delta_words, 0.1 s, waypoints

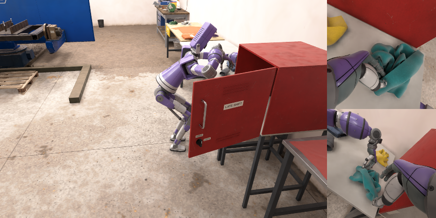R 558 719 1998, 5 100 2, 97 -5 23, 62, tips 15 8 125, 21 85 125, 4 85 126, -13 86 122. L 711 888 2116, -75 66 -7, -56 -56 61, 12, tips 15 -34 124, 21 -60 125, 4 -62 125, -12 -57 122. Base. Camera 1742, 0 50 87, 100 0 0

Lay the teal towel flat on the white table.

R right 1 up 1 ccw 1 open 1t500500500i500500500m500499500r500500500 L left 2 away 2 tipnear 2 ccw 2 tipright 4 open 13t500507501i500493501m500496501r500490500 B500500500
